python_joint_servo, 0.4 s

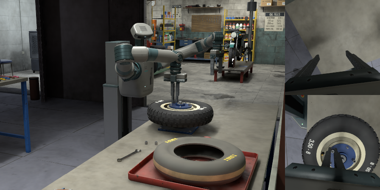R joints 135 62 -124 130 -71 83 150, 440 -330 912, 0 0 -100, 100 0 0, 12. L joints 113 46 -89 104 -69 103 -134, 553 259 1015, 0 -1 -100, -24 -97 1, 114. Torso joints 544. Base. Camera 1076 -2226 1354, -40 89 -20, 91 41 0
right.servo_j([2.350, 1.084, -2.171, 2.262, -1.240, 1.445, 2.624])
right.gripper.move(0.012)
left.servo_j([1.977, 0.811, -1.547, 1.817, -1.212, 1.799, -2.336])
left.gripper.move(0.114)
torso.move(0.544)
base.move(0.000, 0.000, 0.000)

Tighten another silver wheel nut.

right.servo_j([2.349, 1.084, -2.169, 2.261, -1.239, 1.446, 2.604])
right.gripper.move(0.027)
